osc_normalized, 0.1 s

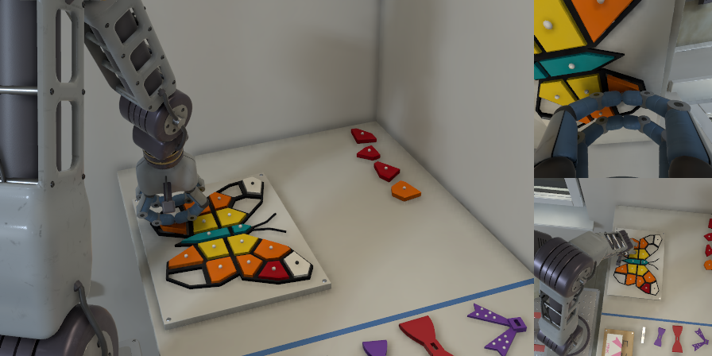R 511 426 833, 5 33 -94, -99 14 0, 0, tips 18 -8 130, 18 7 131, -18 6 130, -18 -6 130. Base. Camera 411 -519 1468, 23 82 -52, 95 -30 -5

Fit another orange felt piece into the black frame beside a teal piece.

[0.000, -0.004, -0.011, 0.000, 0.000, 0.000, 1.00, 0.000, 0.000, 0.000, 0.000, 0.000, 0.000, 0.000, 0.000, 0.000, 0.000, 0.000, 0.000, 0.000, 0.000, 0.000]
